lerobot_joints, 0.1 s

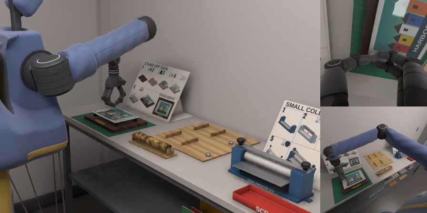R joints 104 -10 -110 78 -71 17 -7, 730 293 62, 0 0 -100, -99 -10 0, 12, tips 0 -19 158, 15 17 161, -15 15 160. Torso joints 694. Camera -678 -1639 766, 64 71 -29, 74 -67 1
{"j1.pos": 104.0, "j2.pos": -9.7, "j3.pos": -109.6, "j4.pos": 78.2, "j5.pos": -71.4, "j6.pos": 17.4, "j7.pos": -7.4, "grip.pos": 8, "thumb_x.pos": 0.0, "thumb_y.pos": -18.7, "thumb_z.pos": 158.3, "index_x.pos": 15.2, "index_y.pos": 17.1, "index_z.pos": 160.6, "middle_x.pos": -15.2, "middle_y.pos": 14.8, "middle_z.pos": 160.4, "t1.pos": 694.1}

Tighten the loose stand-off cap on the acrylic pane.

{"j1.pos": 101.2, "j2.pos": -9.0, "j3.pos": -105.8, "j4.pos": 77.1, "j5.pos": -75.6, "j6.pos": 14.3, "j7.pos": 16.6, "grip.pos": 0, "thumb_x.pos": 0.0, "thumb_y.pos": -13.6, "thumb_z.pos": 155.6, "index_x.pos": 15.2, "index_y.pos": 11.0, "index_z.pos": 157.6, "middle_x.pos": -15.2, "middle_y.pos": 10.3, "middle_z.pos": 158.0, "t1.pos": 694.1}
